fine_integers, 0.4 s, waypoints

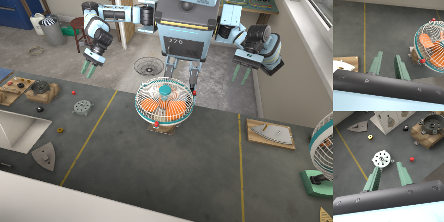R 556 -446 165, 63 -33 -70, -47 -88 0, 41. L 564 300 291, 69 -19 -70, -26 -96 0, 30. Base. Camera 1233 115 797, -64 -11 -76, -22 97 4
55622,-44646,16496,26575,-6635,11158,4052,56391,29965,29135,27820,-3710,11607,2953,0,0,0

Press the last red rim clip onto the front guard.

55133,-50275,10836,24386,-10266,10278,4052,56415,31538,29573,28157,-3037,11725,3038,68,21,1
